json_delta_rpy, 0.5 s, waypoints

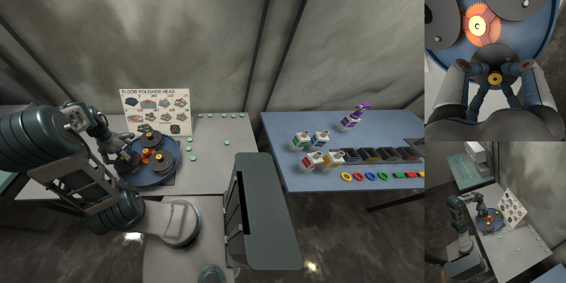R 382 -287 139, 0 0 -100, 52 86 0, 41, tips 0 -30 157, 30 0 157, 0 30 157, -30 0 157. Base. Head -90 52. Camera -60 88 743, 0 -62 -79, -100 0 0

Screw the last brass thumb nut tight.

{"arm": {"position": {"x": -0.2, "y": -0.4, "z": -0.3}, "rotation": {"roll": -0.1, "pitch": -0.3, "yaw": 37.5}, "grip": 0.16, "thumb": {"thumb_x": 0.0, "thumb_y": 8.2, "thumb_z": 0.0}, "index": {"index_x": -7.8, "index_y": 0.0, "index_z": 0.0}, "middle": {"middle_x": 0.0, "middle_y": -6.4, "middle_z": 0.0}, "ring": {"ring_x": 7.8, "ring_y": 0.0, "ring_z": 0.0}}, "head": {"pan": 0.1, "tilt": 0.0}}
